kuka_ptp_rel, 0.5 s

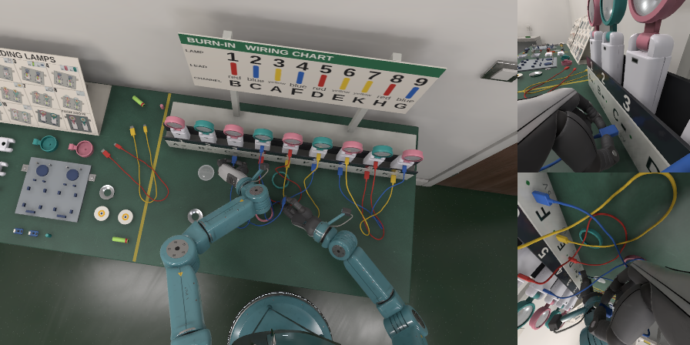R joints 33 12 -48 90 67 -26 151, 527 102 133, 50 76 41, 5 45 -89, 1, tips 19 35 107, 18 57 108, 7 44 67. L joints 66 27 -83 74 12 -85 159, 648 277 31, 64 -1 -77, -4 -100 -2, 4, tips 18 -33 106, 18 -60 108, 6 -45 63. Torso joints 299. Base. Camera 292 151 1357, 24 3 -97, 14 -99 1

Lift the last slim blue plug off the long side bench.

R: PTP_REL {A1 0.02, A2 0.00, A3 -0.01, A4 -0.04, A5 0.06, A6 0.01, A7 -0.03}
R: GRIP(0.0)
L: PTP_REL {A1 0.22, A2 0.06, A3 0.07, A4 -0.55, A5 0.46, A6 1.19, A7 -1.24}
L: GRIP(0.0)
